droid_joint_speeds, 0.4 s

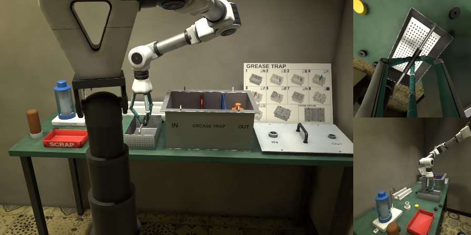R joints 68 45 -100 101 -112 68 -12, 417 -155 75, 0 0 -100, -29 -96 0, 0, tips 0 -5 199, 4 3 199, -4 3 199. Torso joints 478. Base. Camera -801 -38 610, 90 -19 -39, -22 -98 -1

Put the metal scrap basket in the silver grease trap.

[0.04, 0.03, 0.02, 0.05, 0.03, 0.05, 0.01, 0.90, 0.000, 0.000, 0.000, 0.000, 0.000, 0.000, 0.000, 0.000, 0.000, 0.000, 0.000, 0.000, 0.000]
